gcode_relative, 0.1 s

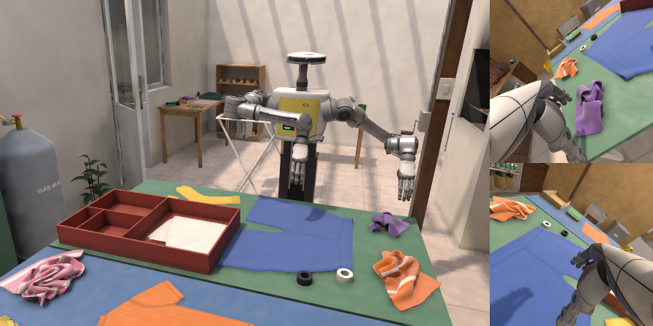R 548 92 1009, 0 0 -100, 100 0 0, 103, tips 9 -8 133, 25 111 135, 7 112 135, -11 112 131. L 403 537 938, 0 0 -100, -100 0 0, 103, tips 9 8 134, 25 -111 135, 7 -112 135, -11 -112 131. Base. Camera 2003 248 1595, -90 -26 -34, -28 96 2

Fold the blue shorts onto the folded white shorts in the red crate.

T1 G91 G1 X-4.9 Y-7.5 Z-5.5 A0.0 B0.0 C0.0 S96.3
T1 M100 (thumb) 0.2 2.6 0.3
T1 M100 (index) 0.0 -3.8 0.2
T1 M100 (middle) 0.0 -3.6 0.0
T1 M100 (ring) 0.0 -3.2 0.0
T2 G91 G1 X3.6 Y-8.7 Z-2.5 A0.0 B0.0 C0.0 S98.4
T2 M100 (thumb) 0.2 -2.7 0.3
T2 M100 (index) 0.0 3.8 0.2
T2 M100 (middle) 0.0 3.6 0.0
T2 M100 (ring) 0.0 4.2 0.0
